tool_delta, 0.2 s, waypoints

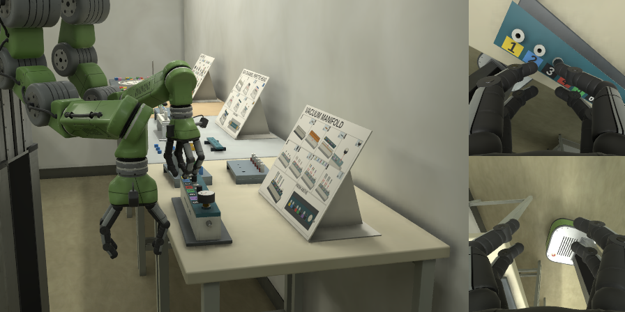R -194 449 1102, 0 100 0, -98 0 -20, 68, tips 18 -42 146, 18 42 146, -18 42 146, -18 -42 147. L -132 420 1565, 5 100 -1, 71 -4 -71, 20, tips 18 17 145, 18 -20 147, -18 -20 146, -18 20 146. Base. Camera 1384, 0 23 97, 100 0 0

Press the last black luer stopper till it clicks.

R500498500500500500501t500500500i500501500m500500500r500499500 L500500500505497500511t500512505i500500500m500500500r500500500 B499500500
